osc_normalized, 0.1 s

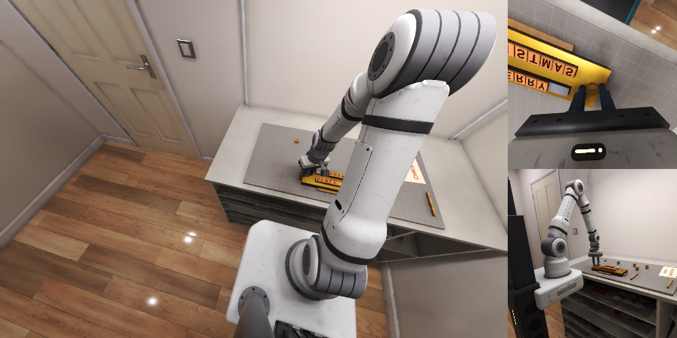R 444 32 903, 0 0 -100, -46 89 0, 25. Base. Camera -10 168 1574, 52 14 -84, 26 -97 0

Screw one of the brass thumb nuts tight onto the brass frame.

[0.000, 0.000, 0.000, 0.000, 0.000, 0.104, 0.28, 0.000, 0.000, 0.000]
